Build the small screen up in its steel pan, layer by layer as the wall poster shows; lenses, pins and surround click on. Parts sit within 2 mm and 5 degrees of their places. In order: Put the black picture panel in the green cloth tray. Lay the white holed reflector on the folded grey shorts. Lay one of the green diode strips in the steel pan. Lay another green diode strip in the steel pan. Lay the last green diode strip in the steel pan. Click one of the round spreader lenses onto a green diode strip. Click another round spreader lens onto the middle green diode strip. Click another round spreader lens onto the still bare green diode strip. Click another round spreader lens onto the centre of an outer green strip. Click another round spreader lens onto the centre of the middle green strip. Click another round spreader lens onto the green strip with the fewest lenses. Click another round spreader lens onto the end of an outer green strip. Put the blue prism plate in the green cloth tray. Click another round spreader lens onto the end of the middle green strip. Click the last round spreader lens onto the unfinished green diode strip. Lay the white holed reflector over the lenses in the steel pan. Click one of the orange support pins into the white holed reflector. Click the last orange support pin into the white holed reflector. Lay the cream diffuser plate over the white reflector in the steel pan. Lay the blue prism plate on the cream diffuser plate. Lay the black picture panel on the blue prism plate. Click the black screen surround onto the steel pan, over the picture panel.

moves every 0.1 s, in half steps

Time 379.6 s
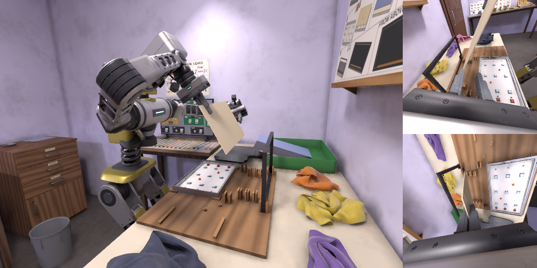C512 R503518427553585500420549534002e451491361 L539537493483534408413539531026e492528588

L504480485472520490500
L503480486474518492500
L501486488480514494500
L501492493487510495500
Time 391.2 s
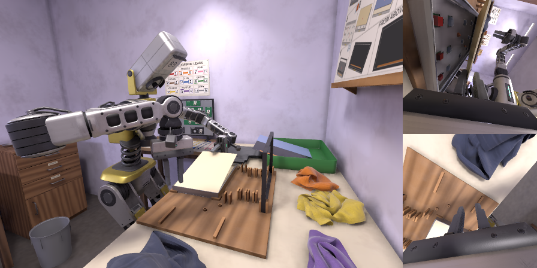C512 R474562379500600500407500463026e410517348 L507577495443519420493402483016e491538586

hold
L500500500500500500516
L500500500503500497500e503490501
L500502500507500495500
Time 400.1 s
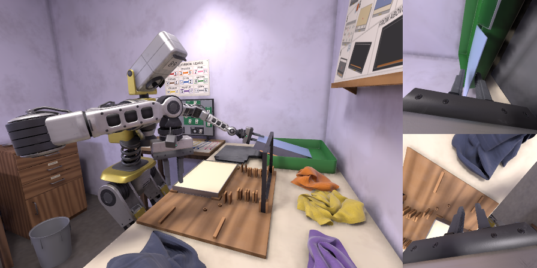C512 R474562379500600500407500463026e410517348 L599579572595525483476597509024e485528592

hold
hold
L500502500500500500476
hold
L500500500
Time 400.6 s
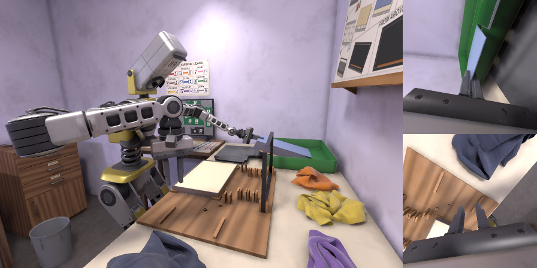C512 R474562379500600500407500463026e410517348 L599579573595525483476597509001e485528592

hold
hold
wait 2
L500494500
L500490500
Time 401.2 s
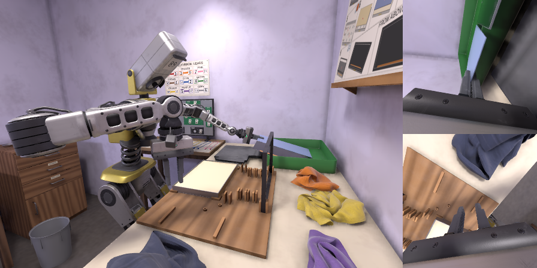C512 R474562379500600500407500463026e410517348 L599578573595526483475596510001e485528592

L500480500
L500472500
L500472500
L499480498
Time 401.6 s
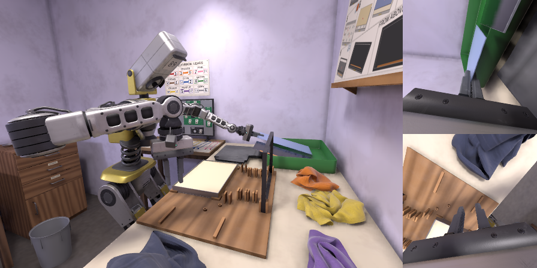C512 R474562379500600500407500463026e410517348 L599573572595526483475596510001e484526594

L500488500
hold
hold
hold
L493486499496500502500
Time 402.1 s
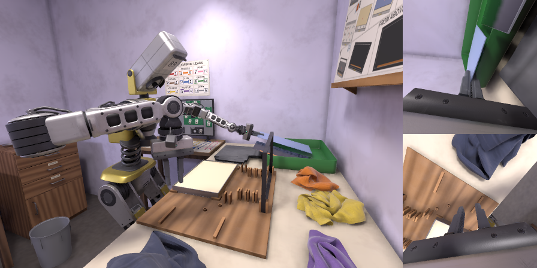C512 R474562379500600500407500463026e410517348 L599572573595526483475596510001e483526594

L487474499494498507500
L485470500494498507500
L488480497496500506500
L489484496495500504500
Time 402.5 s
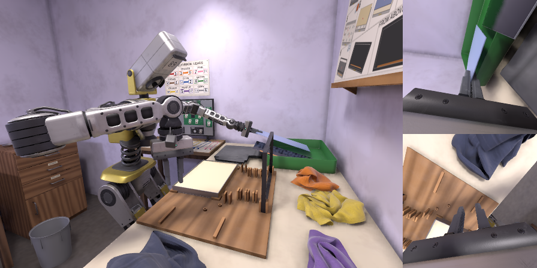C512 R474562379500600500407500463026e410517348 L596568573594530483470595506001e480522596

L490482498495500504500
L490480498495500504500
L490480498495498504500
L490480498496498506500
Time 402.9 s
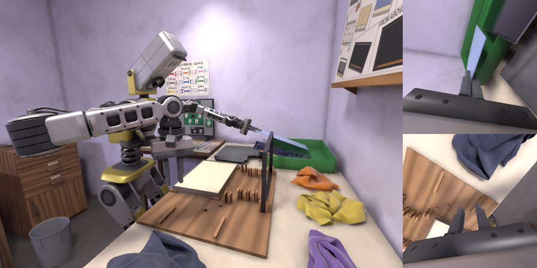C512 R474562379500600500407500463026e410517348 L594565573593533482467594503001e477520597

L490478498
L491478500498500505500
L488478499496500506500
L488472499492500508500
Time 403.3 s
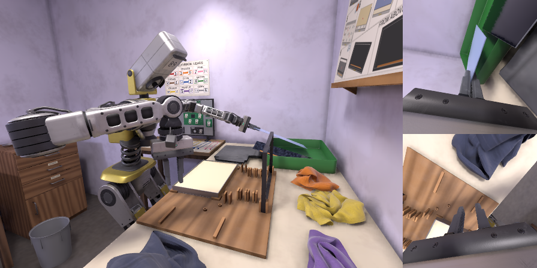C512 R474562379500600500407500463026e410517348 L592561572591537482463593500001e475519598

L486470497492500508500
L485472496493500510500
L484472498493500510500e483506505
L484470498492500508500e485506505
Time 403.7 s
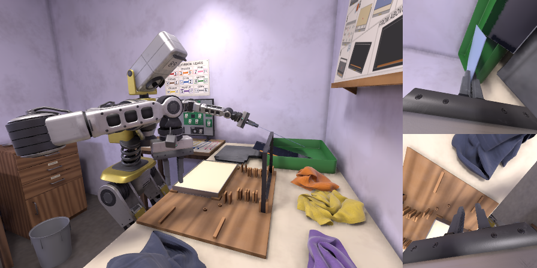C512 R474562379500600500407500463026e410517348 L589555572588543480456589495001e471519599

L483468496492500508500
L473448494488498516500
L462428493483498525500
L453414488479500527500
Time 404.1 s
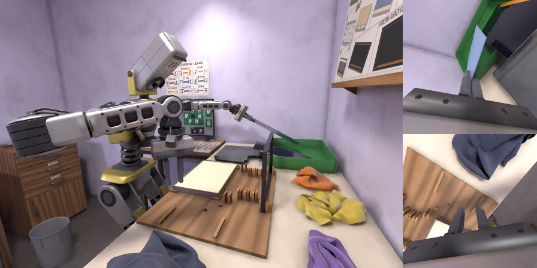C512 R474562379500600500407500463026e410517348 L583544571582552477444582488001e467519601

L454414485478500529500
L458416484478500529500
L459418481478500529500
L460422478478500529500
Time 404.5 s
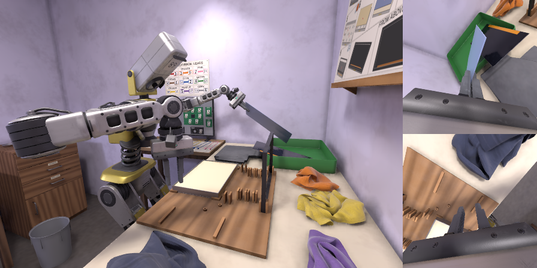C512 R474562379500600500407500463026e410517348 L573526567569565468428565477001e470518600

L460426474481500530500
L462430468481500530500e537468484
L462434464479500531500
R500500500 L464440457478502529500e533462481
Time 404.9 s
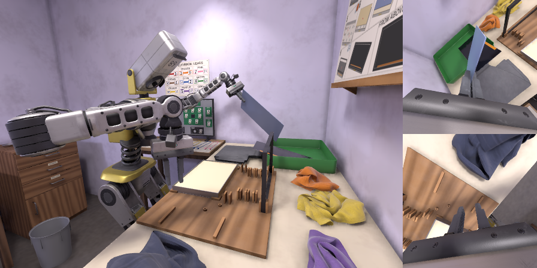C512 R474562379500600500407500463026e410516348 L564511561552574457415542470001e477512597

L463448451481502530500e525458482
L462452443481502530500
L460464434481502532500
L459480426484504533500
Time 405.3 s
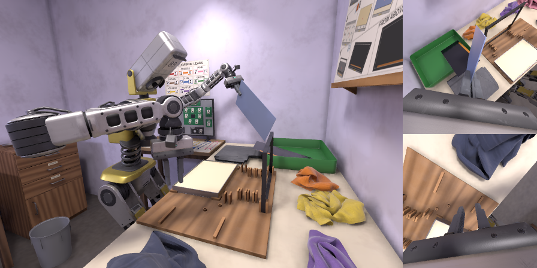C512 R474562379500600500407500463026e410517348 L556502549533577445407516467001e483504593

L459490422486504532500
L459504417486504532500
L459516417487504534500
L461528421489502535500
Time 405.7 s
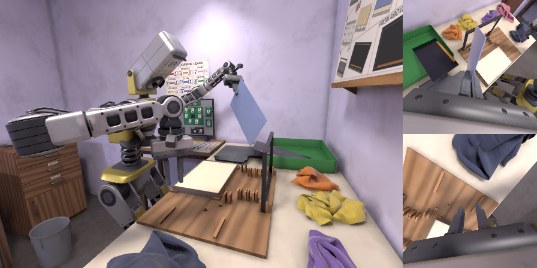C512 R474562379500600500407500463026e410517348 L547502531511577437405489470001e487502590

L461536425489502535500e510498493
L461546432491502534500
L464550437491502534500
L467556445492502536500
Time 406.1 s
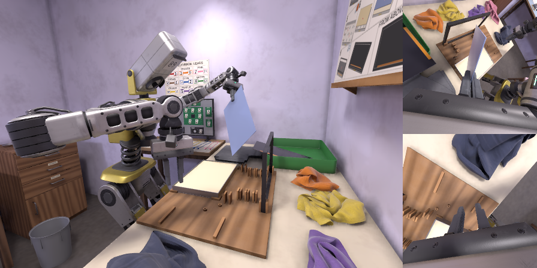C512 R474562379500600500407500463026e410517348 L539512516491573432411463473001e489502589

L469560448492502536500
L471562454494500535500
L471564458494500535500
L472566462493500538500
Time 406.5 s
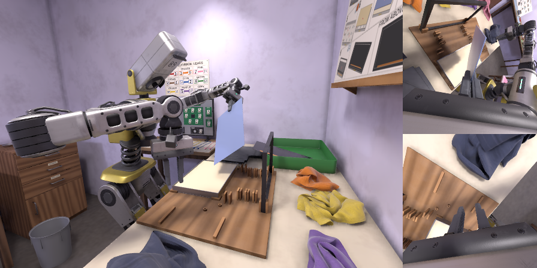C512 R474562379500600500407500463026e410517348 L532525506472565429424439475001e492506588

L474566466493500538500e516514491
L475566467494498535500e514514492
L474568470494498535500e514520492
L475570474494498535500e519524488
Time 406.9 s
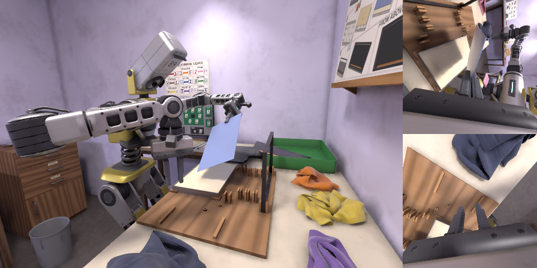C512 R474562379500600500407500463026e410517348 L526540499456551426444420478001e495510586

L477570477494496535500e519530488
L478570479492496536500e516542491
Re502500499 L476570480492496536500e514552487
L477570482493496534500e510552489
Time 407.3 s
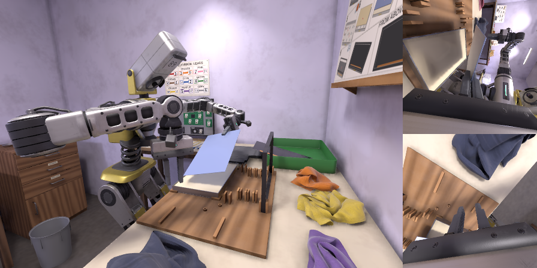C512 R474562379500600500407500463026e410517348 L521555494446533422468407482001e499518583

L480568485494494531500e508558488
L484560488495496524500e502556490
L488552492496498517500e502542490
L494536496e504530489
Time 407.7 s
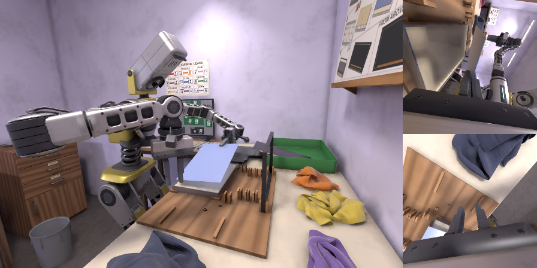C512 R474562379500600500407500463026e410517348 L518568491444521420486402484001e500529581

L500522500499500503500e498520496
L500510500
L500504500
hold
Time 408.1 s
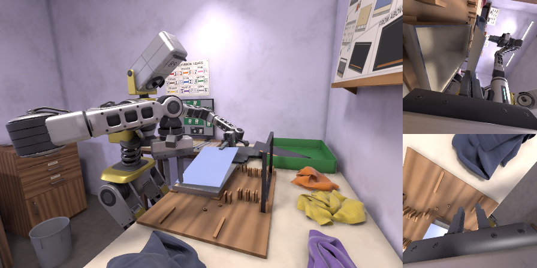C512 R474562379500600500407500463026e410517348 L518571491444520420487402484001e500532580

hold
L498500501499500503500
L497502499
L496506500e495510502
L493510499e493512503
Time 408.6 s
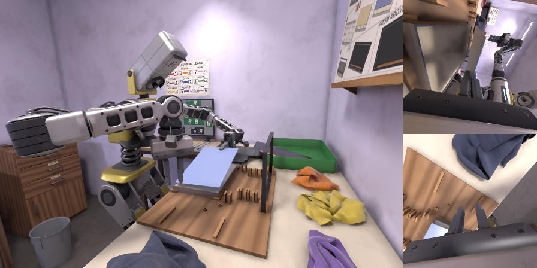C512 R474562379500600500407500463026e410517348 L517572491443520420488402484001e500533580

L494512501e496514500
L497510499e496514500
L500510500e496514500
L500510500e497512499
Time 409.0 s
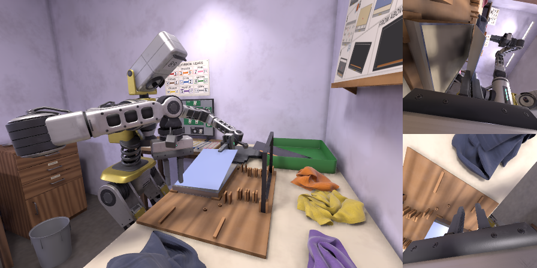C512 R474562379500600500407500463026e410517348 L516574491443520420488402484001e499536580

L500508500e497510499
L500506500e497510499
L497502499e496508500
Le493508503
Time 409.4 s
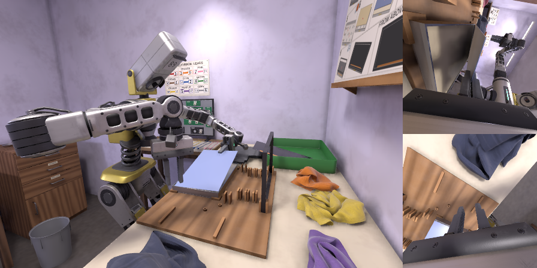C512 R474562379500600500407500463026e410517348 L516576491443519420489402485001e498538580

L496500500
L494500501
L493498499e493506503
Le494512501
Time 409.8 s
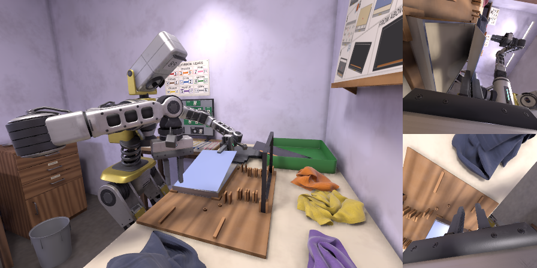C512 R474562379500600500407500463026e410517348 L515576491444519420488402485001e497539581

L498502501501500502500
L500502500502500504500
L500502500502500504500e498512496
L502504499500500504500e497514497
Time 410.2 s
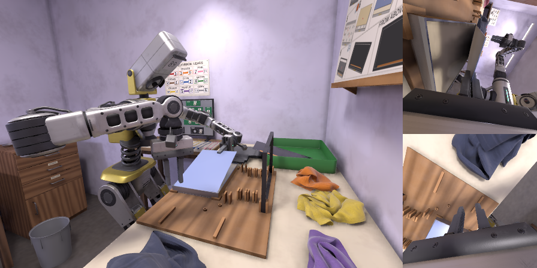C512 R474562379500600500407500463026e410517348 L515576491444519420490402483001e496540581

L503504501500500504500e498510496
L502502499502500504500
L500500500
hold
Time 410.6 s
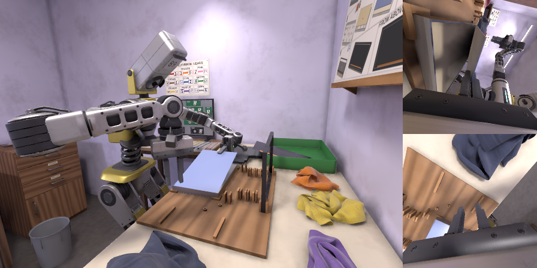C512 R474562379500600500407500463026e410517348 L515577491443519420493402482001e496542580

hold
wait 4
L500500500500500500515
L501500502
hold
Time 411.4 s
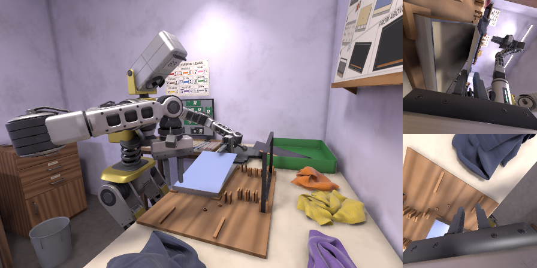C512 R474562379500600500407500463026e410517348 L515577491443519420493402482016e496542580

L503498503
hold
L500500500500500500516
L500502500503500497500
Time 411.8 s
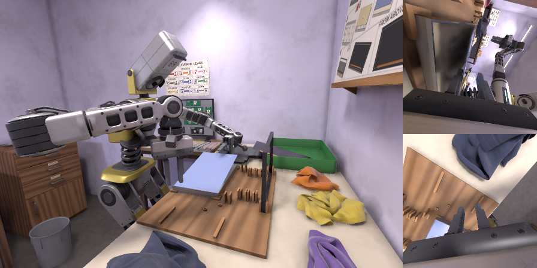C512 R474562379500600500407500463026e410517348 L516577491443519420492402482032e496541580

L500502500507500495500
L499504498511500491500
L497506499517502488500
L500506500520502487500
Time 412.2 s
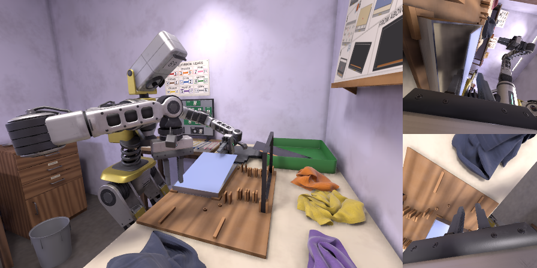C512 R474562379500600500407500463026e410517348 L516578491444531423485405473032e496539581

L500506500520500485500
L499506498520500485500
L500506500522500486516
L500506500522502486500
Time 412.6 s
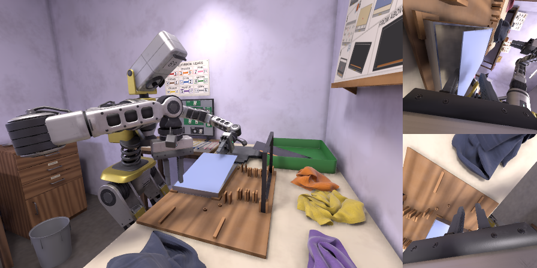C512 R474562379500600500407500463026e410517348 L516579491449548429475412459048e497536582

L500508500521502484500
L500510500520500485500
L500508500520500485500
L498508501521502484500
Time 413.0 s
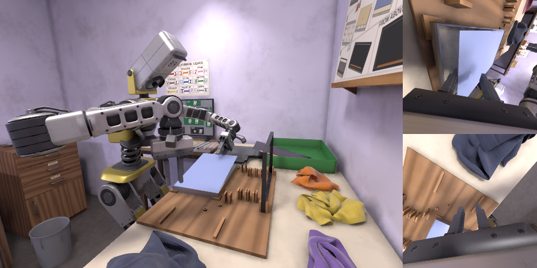C512 R474562379500600500407500463026e410517348 L516581491455564438465423446048e497533582

L500508500521502484500
L501510502520500487500
L502510504519500488500
L505508507516502486500
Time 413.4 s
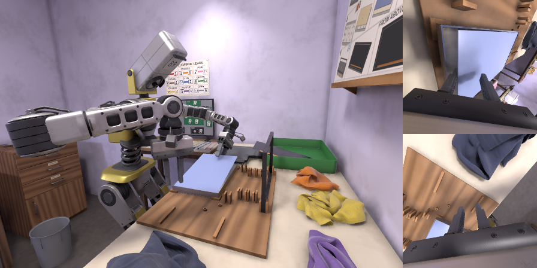C512 R474562379500600500407500463026e410517348 L516583491462577448458436436048e499532581

L507508512514502487500
L510506513509500492500
L509506516505500496500
L509506516501500497500
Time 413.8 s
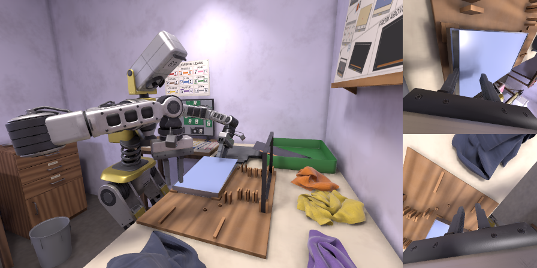C512 R474562379500600500407500463026e410517348 L518584494466581453454442433048e499530581

L508504514
L507502512e499492503
L505502511
L503500507
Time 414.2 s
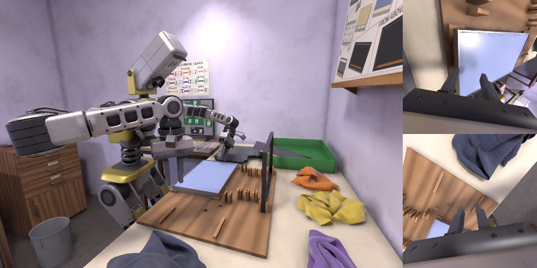C512 R474562379500600500407500463026e410517348 L519585497466581453454442433048e498529582

L502500505
L501500502
L498500496
L495500489
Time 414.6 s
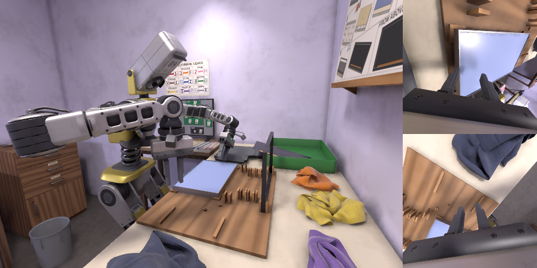C512 R474562379500600500407500463026e410517348 L519585497466581453454442433048e498529582

L494500487
L495500489
L496500491
hold
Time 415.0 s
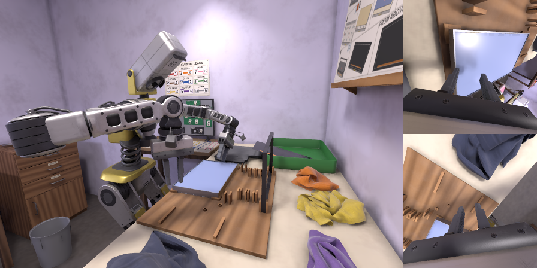C512 R474562379500600500407500463026e410517348 L518585494466581453454442433048e499530581

hold
hold
L502492504
L503482507501500497476
L508472514504502494500
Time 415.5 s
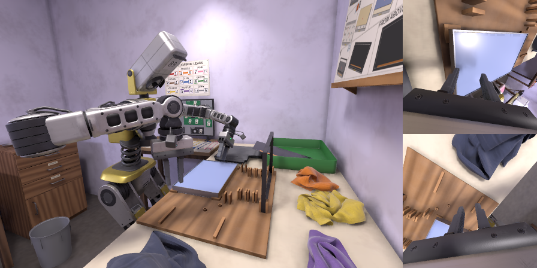C512 R474562379500600500407500463026e410517348 L518583495467582453453442433043e499529582

L514466522507504490500
L524472529511506484500
L529482531514510477500
L534492533517512473500
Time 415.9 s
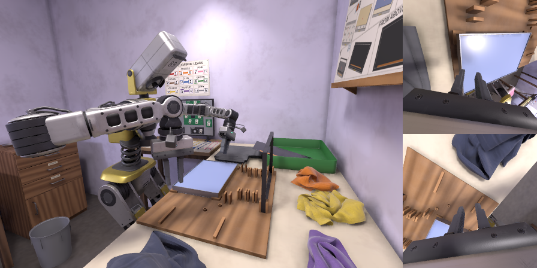C512 R474562379500600500407500463026e410517348 L523578501475588461444453431024e498526583

L539498533518512470500
L541502534518512470500
L540504533518512470500
L540506533519512470500
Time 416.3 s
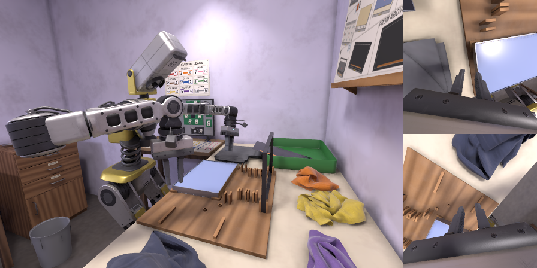C512 R474562379500600500407500463026e410517348 L531578508492596474430476433024e498524584

L540506531519514470500
L539506529518514470500
L539508529518512470500
L538506527518512470500
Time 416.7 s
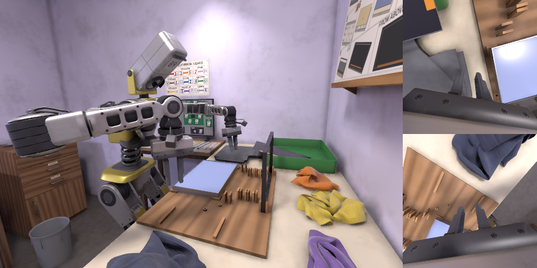C512 R474562379500600500407500463026e410517348 L540579514512598487421501438024e497524584

L535504526518512470500
L535504526518514470500
L535504524518514470500
L534502522517512469500
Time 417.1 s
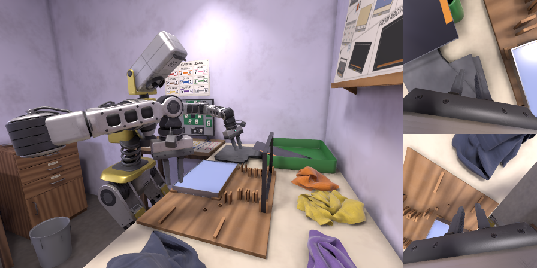C512 R474562379500600500407500463026e410517348 L547580520532595498419526448024e496524585

L532500523517512469500e493494505
L531500521518512470500
L530496519518514470500
L528498518518514470500
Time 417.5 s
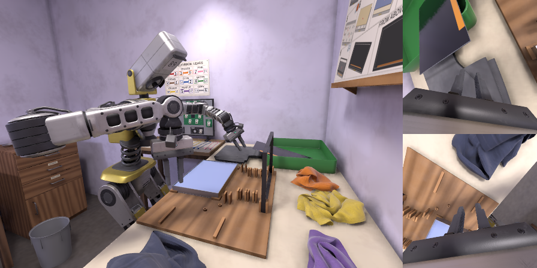C512 R474562379500600500407500463026e410517348 L554580524553585505423550461024e495523586

L527496517518512470500
L526496515518512470500
L526494515517514469500
L522494516517514469500
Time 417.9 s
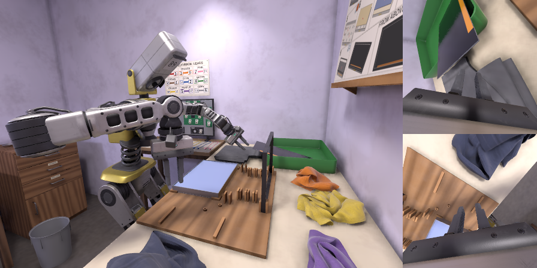C512 R474562379500600500407500463026e410517348 L560579528571570509434571476024e493525588

L521492513518514470500
L521492513518512470500
L522492510517512469500
L520492511517514469500
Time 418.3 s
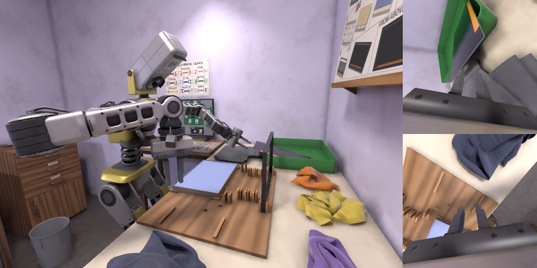C512 R474562379500600500407500463026e410517348 L565577530586551509450586491024e491527589

L517492510518514470500
L517494508516512471500
L514494507515512474500
L511496504511510480500
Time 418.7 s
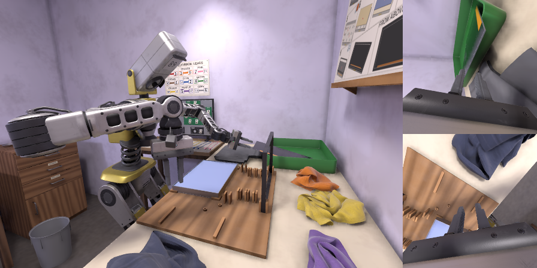C512 R474562379500600500407500463026e410517348 L568576532595531506469595506024e490529589

L506496504507506486500
hold
hold
hold
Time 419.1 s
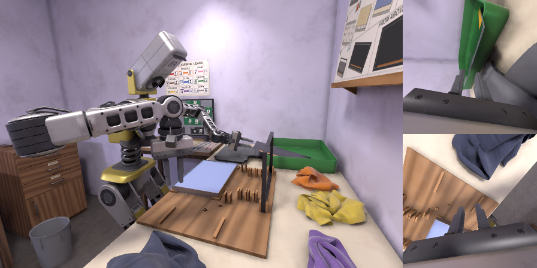C512 R474562379500600500407500463026e410517348 L569575533597525504475596510024e489529589

L506500499
L513502499499500498500
L522504499
L529506501
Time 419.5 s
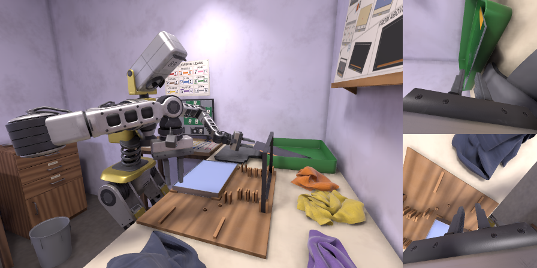C512 R474562379500600500407500463026e410517348 L572576532597524504476596510024e491530589

L533508501
L535510500
L534508503
L529506501
